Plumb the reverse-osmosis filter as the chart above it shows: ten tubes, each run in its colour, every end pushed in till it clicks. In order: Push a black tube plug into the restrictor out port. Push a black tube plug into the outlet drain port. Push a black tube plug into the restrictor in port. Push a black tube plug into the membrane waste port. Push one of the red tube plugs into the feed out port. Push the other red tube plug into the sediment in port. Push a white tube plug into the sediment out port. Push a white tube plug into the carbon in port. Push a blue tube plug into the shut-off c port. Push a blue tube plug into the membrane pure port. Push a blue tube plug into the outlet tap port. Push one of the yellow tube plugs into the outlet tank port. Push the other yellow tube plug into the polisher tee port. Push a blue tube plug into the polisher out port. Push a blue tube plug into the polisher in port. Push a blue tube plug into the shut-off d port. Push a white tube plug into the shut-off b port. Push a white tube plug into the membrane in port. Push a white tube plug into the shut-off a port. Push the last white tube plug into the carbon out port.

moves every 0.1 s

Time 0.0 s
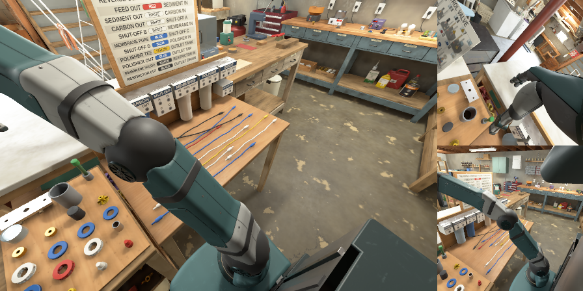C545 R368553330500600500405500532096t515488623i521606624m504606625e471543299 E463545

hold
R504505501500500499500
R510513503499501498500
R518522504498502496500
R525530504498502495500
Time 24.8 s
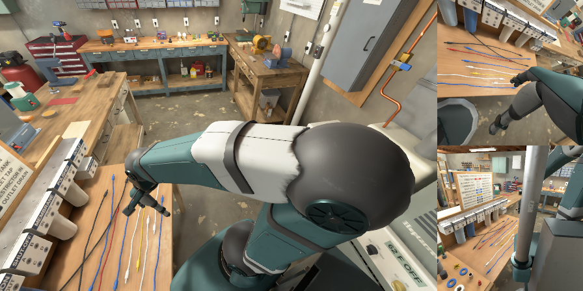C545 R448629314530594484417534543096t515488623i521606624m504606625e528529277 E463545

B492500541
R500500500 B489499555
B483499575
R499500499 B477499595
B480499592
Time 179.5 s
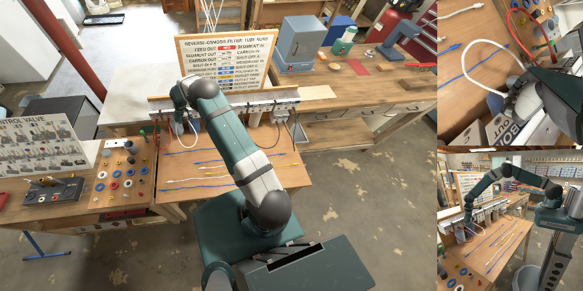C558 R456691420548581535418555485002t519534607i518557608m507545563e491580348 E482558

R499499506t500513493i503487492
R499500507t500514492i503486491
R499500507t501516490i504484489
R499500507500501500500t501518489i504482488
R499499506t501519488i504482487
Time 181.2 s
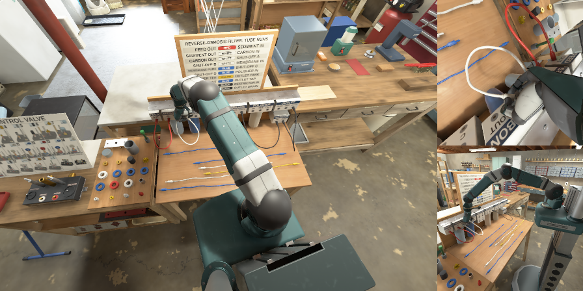C558 R456691423548580536418555484003t519534607i519557608m507546561e491583350 E482558

R500500508499503500500
R499501508
R498502508499502500500
R497501508
R496500508
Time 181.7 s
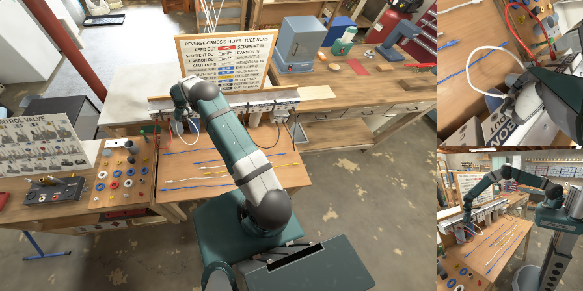C558 R456691424548580536418555485003t519534607i519557608m507546560e491584350 E482558

R496499508
R497497507
R498497507
R498498507
R498499507
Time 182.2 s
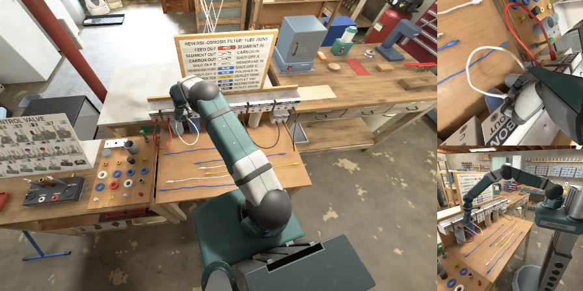C558 R455691423548580535418555485003t519534607i519557608m507546560e491583350 E482558

hold
hold
R499499504
R500498501499501500500
hold
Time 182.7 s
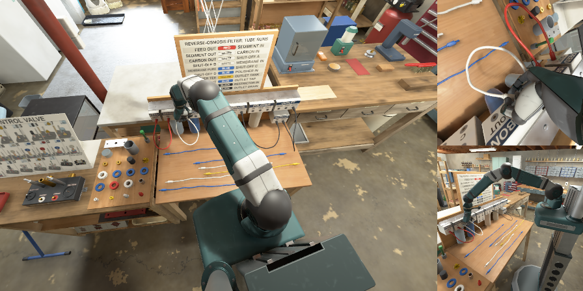C558 R456691422548580535418555485003t519534607i519557608m507546561e491583349 E482558

R500499501
hold
hold
hold
R501499492500500500500
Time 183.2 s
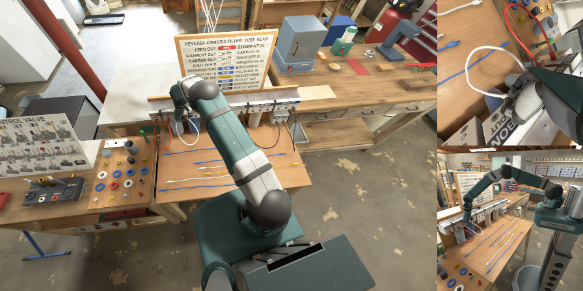C558 R456691422548581535418555485002t518534607i519557608m507546562e491583349 E482558

R502499480
R504500466501501501500t502517489i504483489
R506500456502504503500t502518489i504483488
R510503452503509506500t502519488i504482487
R514507454504513508500
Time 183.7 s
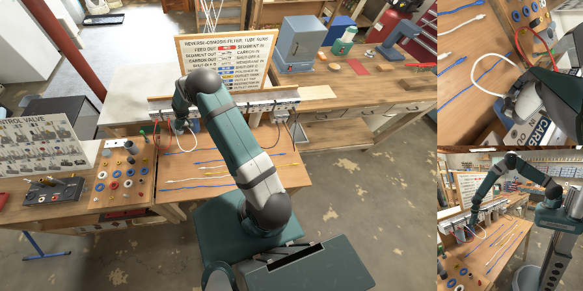C558 R459692403546582534414550494002t518534607i518557608m507545563e491569342 E482558

R521513465504516508500
R525518477503517508500
R528522489502517507500
R528523496502517507500
R528522498503517507500
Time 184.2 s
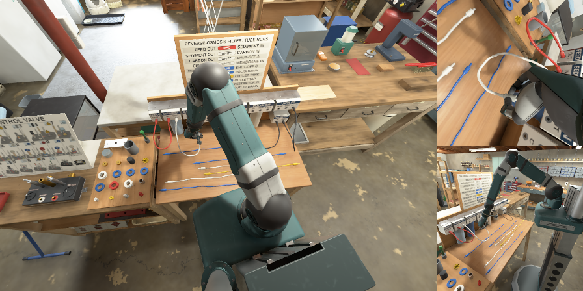C558 R472702394543587526410538523002t518534607i519557609m507545563e495565342 E482558

R528522499503517507500t501515491i503485490
R529522499503516507500t501511494i502489493m500500499
R529522500503516507500t501509495i502491494
R529521500504517508500
R529521500504517508500
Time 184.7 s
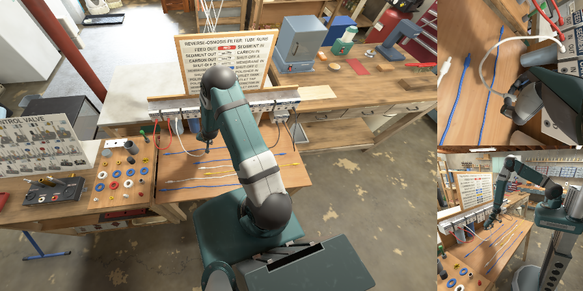C558 R486713393537591518418523552002t519534607i519557608m507545562e501572349 E482558

R529522499504517508500i501490494m500500501
R528521499504516508500
R528521499504516508500t501511495i502489494
R529521499504516508500t500509496i502491495
R529522499504516508500t500510495i502490494
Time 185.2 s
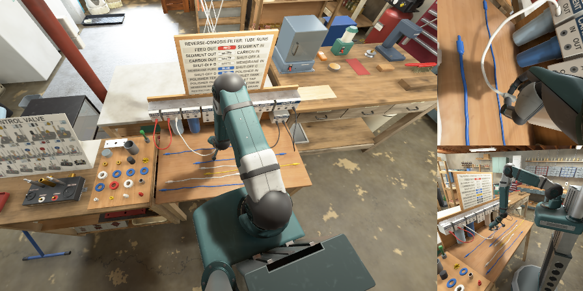C558 R500724392529595515434508575002t519534607i520557608m507545563e508582356 E482558

R528523499504516508500t500509495i500491494
R526526499503513506500
R523529499502510504500i502491495
R515528499
R507523500501502501500t500510495i502490494
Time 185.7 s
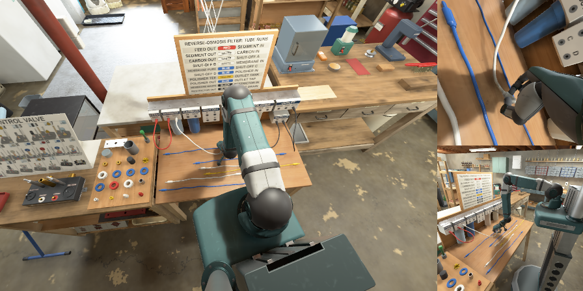C558 R510738391523596514448500586002t519534606i519557608m507545563e515597362 E482558

R503513500t500509496i502491495
Rt500510495i502490494
R501500500t500512494i502488493
Rt500509496i502491495
Rt500508496i502492495
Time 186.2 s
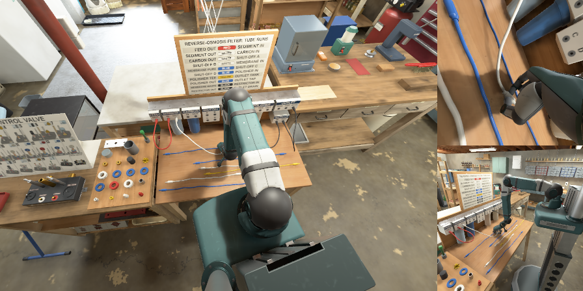C558 R510740391523596514449500586002t519534607i519557608m507545563e516600362 E482558

Rt500504498i500496498
R500498500t500499500i499500500
Rt500497500i499502500
R500497500t500496500i500505500
R500490500500499499500t498487499i498514499m500499504
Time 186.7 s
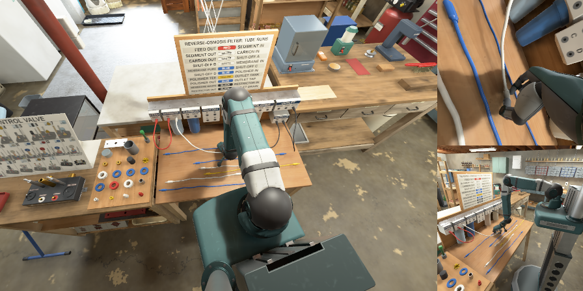C558 R510739391523596514449500586008t519530607i518561608m507545563e516599362 E482558

R500480500501498499500t497484500i498519499m500499506
R500472499503495497500t497490501i498513500m500500506
R500468499505491493500t498496500i499506500m500500506
R501467499507488491500m500499505
R502468499508488490500t500500499m500499504
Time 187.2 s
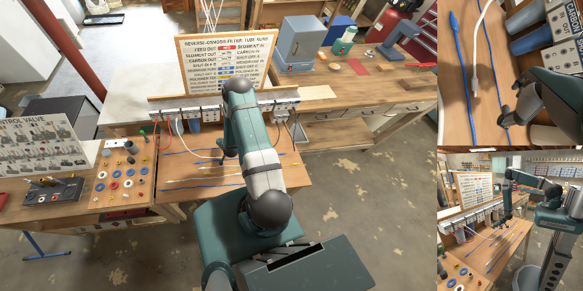C558 R511724392530592526437499578027t516518607i516576608m507544572e516587360 E482558

R506474499506491492500
R510482501504495494500m500500502
R510490501503498496500
R507495501
R503498500500500499500
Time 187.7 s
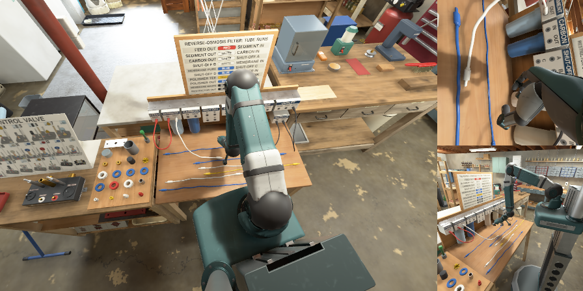C558 R514716392535587533432500573027t516518606i516576608m507544575e517581358 E482558

hold
hold
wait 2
R497503499499502503500t501505500i501495500
R494506497497505506500
R491509494494508508500t500501500i500498500
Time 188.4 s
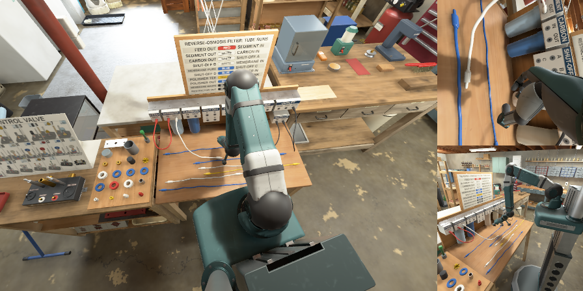C558 R513718391533589530434499575022t517521606i517573608m507544575e517581358 E482558

R489511493493510510500t500506498i501494497m500500498
R488512492493511511500t499499500i500497499m500500499
R487513492492512512500t500505499i501492498m500500497
R487513492492512511500t500499500i500500501m500500501
R488512493493511510500t501499501i500503502
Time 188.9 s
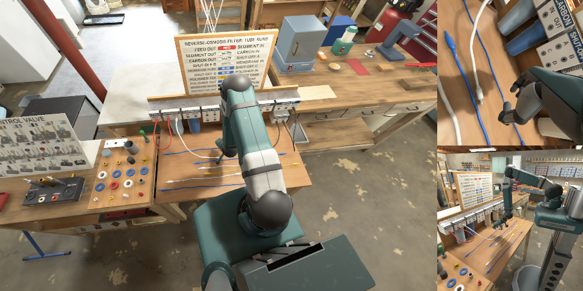C558 R507724387519597513450499587015t516525605i518566606m507544572e514584359 E482558

R489510494495508507500i499505502
R491508495497505505500
R494505496498502503500
R497502498499501501500
hold
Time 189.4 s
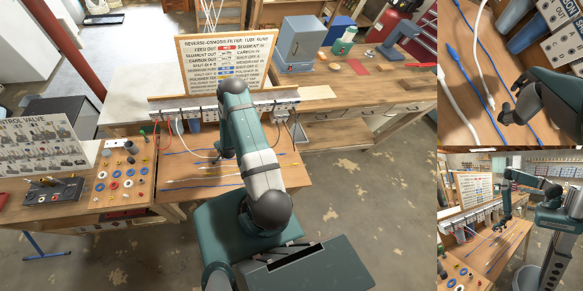C558 R503728384512599506458500591020t517523607i517571608m507544574e511587359 E482558

hold
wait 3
R497508497501497499500t500505500i500495500
R493516494501494498500
R492522493501493497500i501495500
R493523494502493497500i500495500
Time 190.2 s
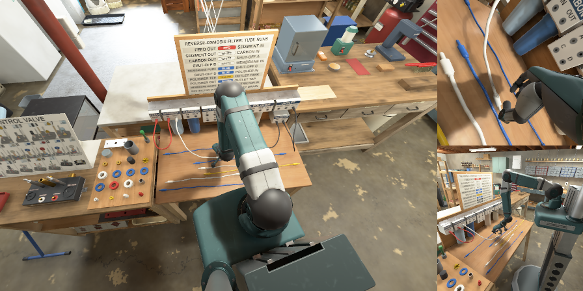C558 R501733383515599508453500588013t517527607i517566608m507544574e509593360 E482558

R496521496t500501500i500495500
R498516498500498499500t500497500i501495500
R499509500i501495500
Ri501495500
Ri501495500
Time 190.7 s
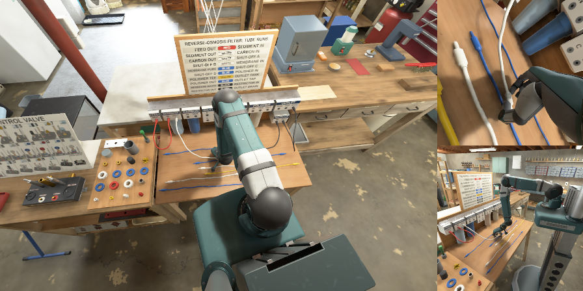C558 R500740382516598509449501586012t517525607i518559608m507544574e507600360 E482558

Ri500495500
Ri500495500
Ri500495500
Rt500508497i501494496m500500499
Rt501516494i502489491m500500497
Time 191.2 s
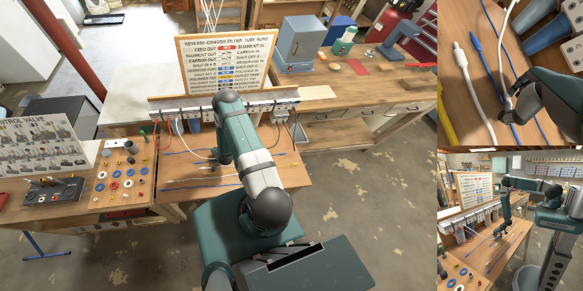C558 R500740382516598509449500586008t517525607i519553608m507544574e507600360 E482558

Rt502520491i504486488
Ri503485489m500500497
Rt502518489i503481487m500500497
Rm500500497
Rt500519488i504480487m500500497
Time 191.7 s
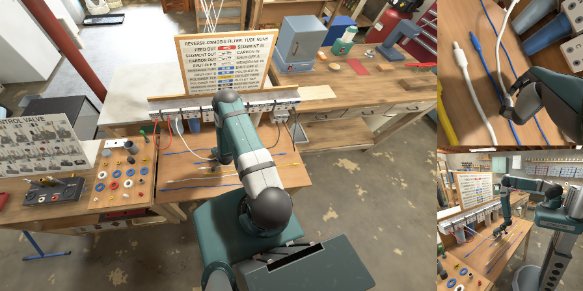C558 R500740382516598509449500586003t519531608i519554608m507544569e507599360 E482558

Rt501520487m500500497
Ri505479485m500500497
hold
Rt501521486m500500497
hold
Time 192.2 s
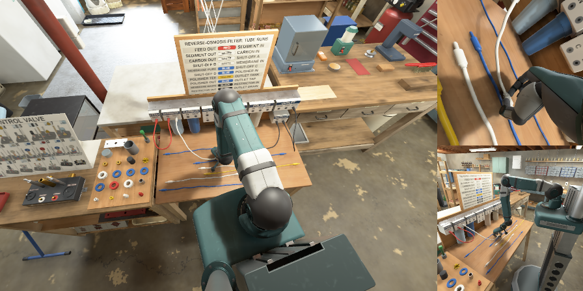C558 R500740382516598509449500586003t520531609i519554609m507544565e507599360 E482558

hold
Rm500501499
R500494500
R500484500
R497473500500496497500
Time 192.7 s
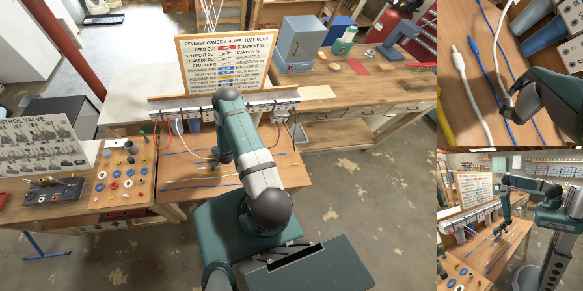C558 R500736382516598509449501586003t520531609i519554609m507545563e508597360 E482558

R493466499498490494500
R487460498497484490500
R481456498496480488500
R475450498496476487500
R470445498495472485500
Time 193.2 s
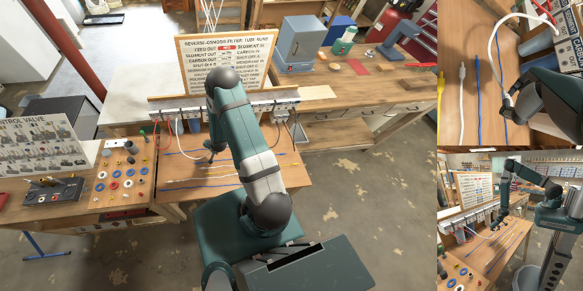C558 R491713381531594512425517564003t520531609i519554609m507545563e504573351 E482558

R464444502495470485500
R459447507495469485500
R453454515495469486500
R449462522495469486500
R449473530495470487500
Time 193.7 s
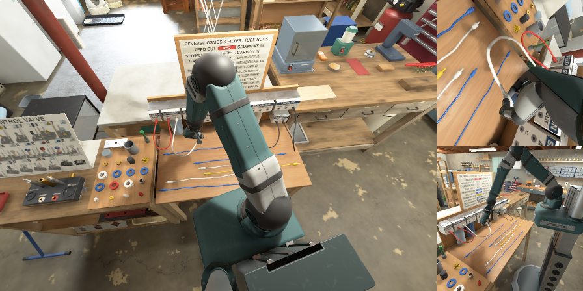C558 R470689389544586527410542514003t520531609i519554609m507545563e498556336 E482558

R454484538496473488500
R464495543496478490500
R476505544496483492500
R487510539497488494500
R494510529
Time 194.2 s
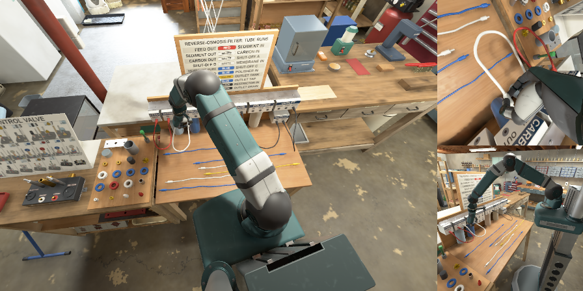C558 R456689410547581536418555483003t520532609i519554609m507545563e491571343 E482558

R497507519
R499503509
R500501504
hold
hold
hold
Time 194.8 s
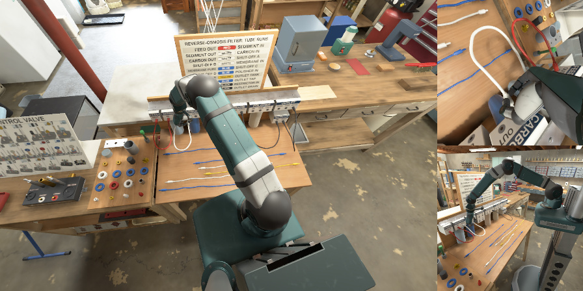C558 R456691414547581536418555483003t520532609i519554609m507545563e490576345 E482558

hold
hold
R499501503497499498500
R499502505494498496500
R498502507493497495500
R499502507494497496500
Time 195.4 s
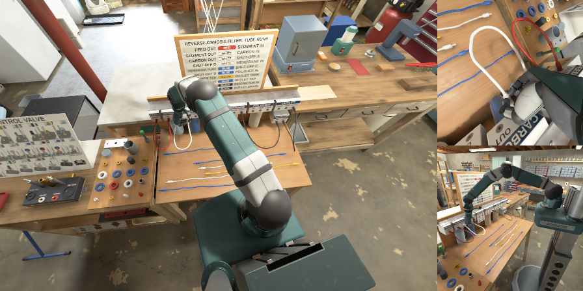C558 R455692415550581532422558476003t520532609i519554609m507545563e489581347 E482558

R499501507496498497500
R499500507
R499500508500501500500
R500500508
R500500505
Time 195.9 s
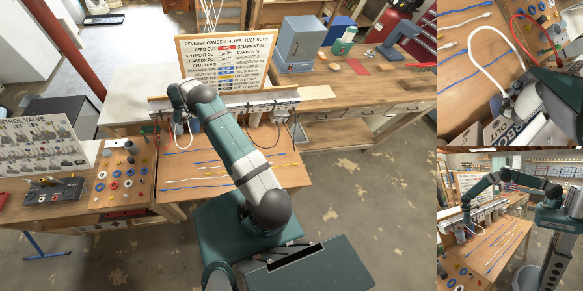C558 R455692419551580530423559475003t520532609i519554609m507545563e489587350 E482558

hold
hold
R500499503503497502500
R500499503506495503500
R500498503508494504500
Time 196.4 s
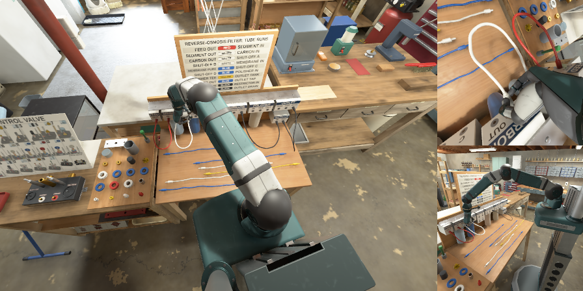C558 R455692420548580536423558474003t521532609i519554609m507545563e489585349 E482558

R500499502508494504500
R499499501506496503500
R499498501
hold
hold
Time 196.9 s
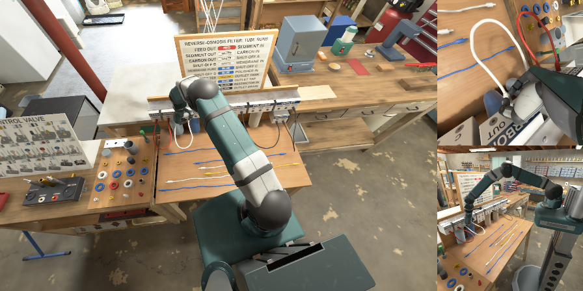C558 R455692420544579544422557475003t521532609i519554609m507545563e490580347 E482558

R499497503
R499496504
R498496506
R498497508
R499497509t497520486i505478483
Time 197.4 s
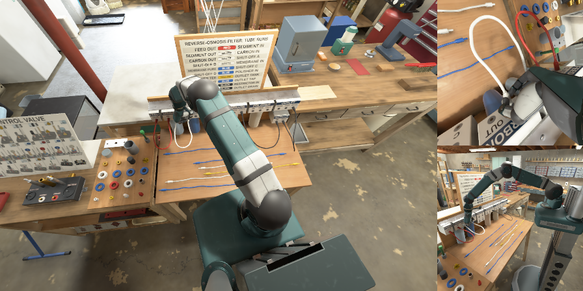C558 R455691421544579543422557474003t522532609i519554609m507545563e490581348 E482558

R498497511
R498497511
R499498511
R499497509
Rt498520486i505478484
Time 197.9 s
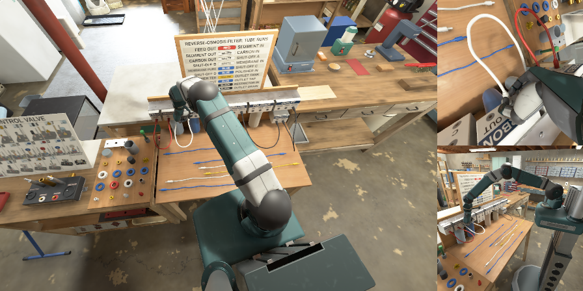C558 R455691423544579543422558474003t523532608i519554609m507545563e490583349 E482558

hold
hold
R499498505t498515491i504483489
R500498504t498505498i501494497
R500498502500501500500t499499500i500501500
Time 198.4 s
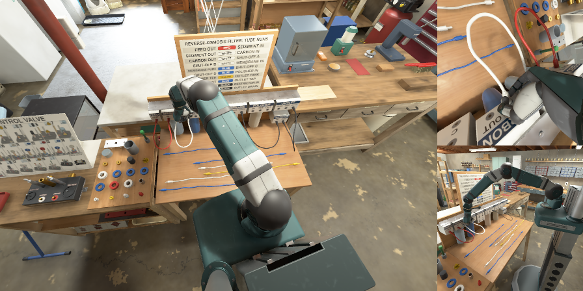C558 R455691423544579544422558474003t524532608i519554610m507545563e490583349 E482558

R500499500t500496501i500503500
R500499498500500500500t500494501i500505500
R499497495t496486499i498518498m500499505
R496490490500498500500t494491499i498515498m500498507
R494485484500498500500t495498498i499509498m500498508
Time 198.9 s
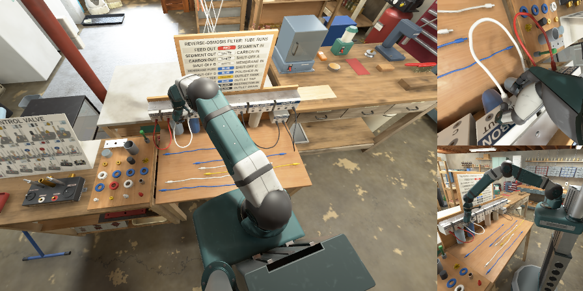C558 R454688420543579544423557473021t520520608i517569608m507543568e490580347 E482558

R495483475500499501500t497503498i500503499m499500506
R498484465500502502500t498503499m499501504
R504486462501510504500i499500500
R508489462501518507500t499501500i499499500
R511491459500525510500i500499500m500500501
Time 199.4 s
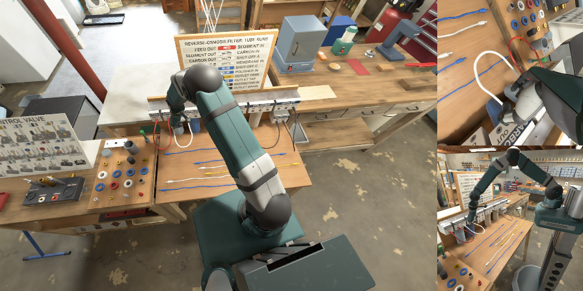C558 R455682402544581538415551488019t517523606i517570607m506544574e491563338 E482558

R514492456500528512500
R518494455500529513500
R521496456499530513500
R524500459498530514500
R526504462498530514500
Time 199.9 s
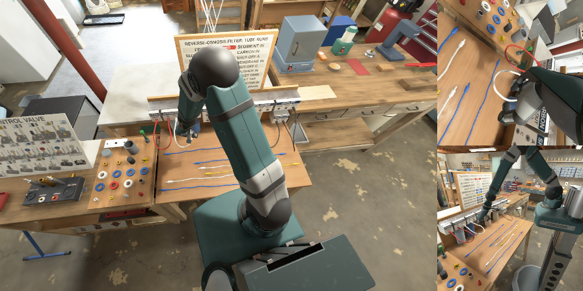C558 R465680379537592516411530535018t517524606i517570607m506544574e498548327 E482558

R525514467498529514500
R523524473498529515500
R518535483498529515500
R512541492497529516500
R508545500497528516500
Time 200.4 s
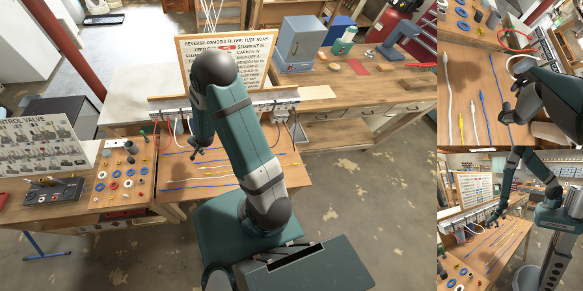C558 R473696369514599498436511576018t517524606i517570607m506544574e498552332 E482558

R505546504498528517500
R504545507498527517500
R503544507498526517500
R503540507498523516500
R502535506499520515500
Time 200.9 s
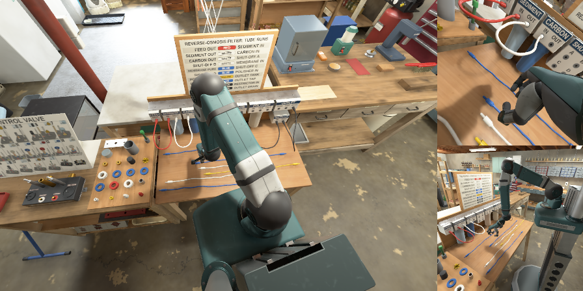C558 R473718371483598494474501596018t517524606i517570607m506544574e494576347 E482558

R502529505499516512500
R502525504499513510500
R502521503500508507500
R501518502500504504500
R501511502500502501500
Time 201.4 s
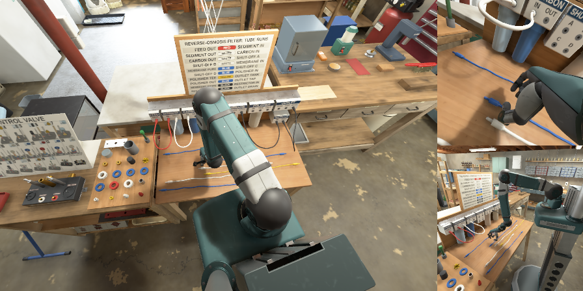C558 R473729373469595497490500600018t517524606i517570607m506544574e493592353 E482558

R501505501
R500501501
R500501500500500500500
R500500500
hold
hold
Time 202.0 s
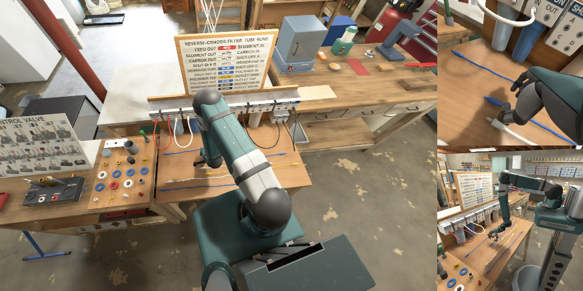C558 R473730373469595497491500600018t517524606i517570607m506544574e493593353 E482558

hold
R494508500500499500500t500504500i500495500
R489516499500497500500
R487523498500497500500
R488524498500497500500t501503500i501495500
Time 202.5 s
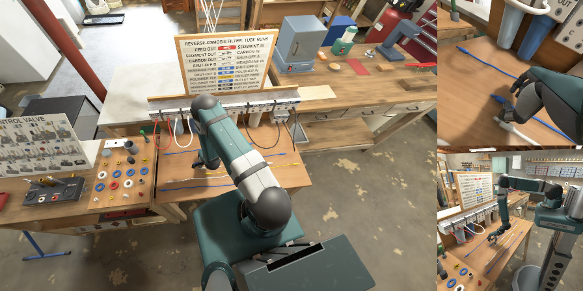C558 R469737373469595496487500599013t517527606i517566607m506543574e490599353 E482558

R492521499
R497516500t500497500i501495500
R500509500i500495500
Ri500495500
Ri500495500
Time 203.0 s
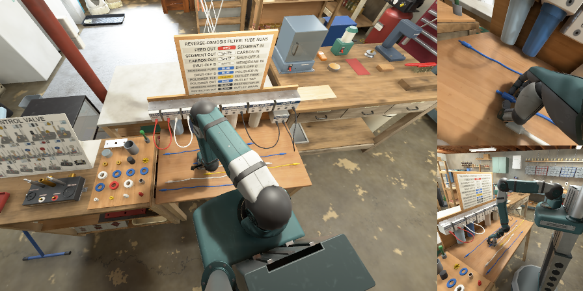C558 R468742373469595495486501599010t519526606i518559608m506543574e488605353 E482558

Ri501495500
Ri501495500
Ri501495500
Rt498502500i500499499
Rt499509498i501494496m500500498
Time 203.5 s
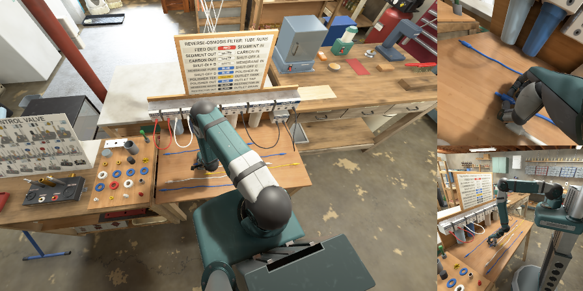C558 R468742373469595495486501599008t519526606i519553607m506543574e488605353 E482558

Rt500516495i502488492m500500497
Rt500520491i503485489m500500497
Rt500517491i503484488m500500497
Rt500515491m500500497
Rm500500497
